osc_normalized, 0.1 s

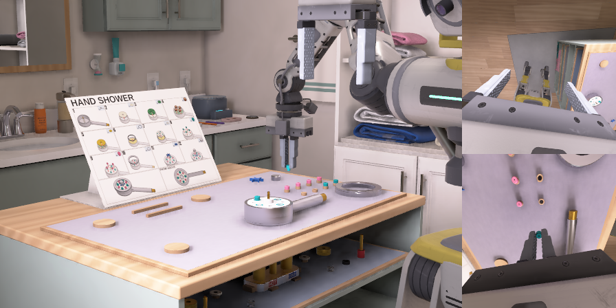R -21 -602 101, -1 0 -100, -40 92 0, 12. L 401 44 377, 0 0 -100, 0 -100 0, 110. Base. Camera 1066 803 442, -54 -83 -18, -84 54 0

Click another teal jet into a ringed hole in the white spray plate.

[0.137, 0.058, -0.001, 0.000, 0.000, 0.000, 1.00, 0.000, 0.000, 0.000, 0.000, 0.000, 0.000, -1.00, 0.000, 0.000, 0.000]
